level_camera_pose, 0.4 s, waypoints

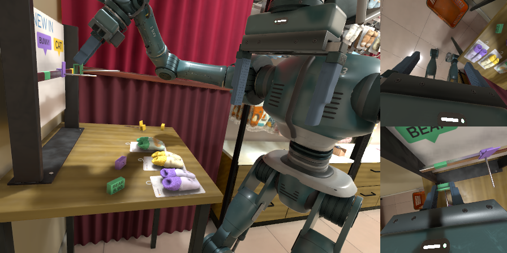R -272 5 517, -53 83 -17, -30 0 95, 29. L 122 29 285, 0 100 0, -62 0 79, 110. Base. Camera 304, 4 26 96, 99 -14 0
R432501379447583483470500595029 L530507321500600500438500579110 B500500500

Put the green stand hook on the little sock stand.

R423501377446583483470500595020
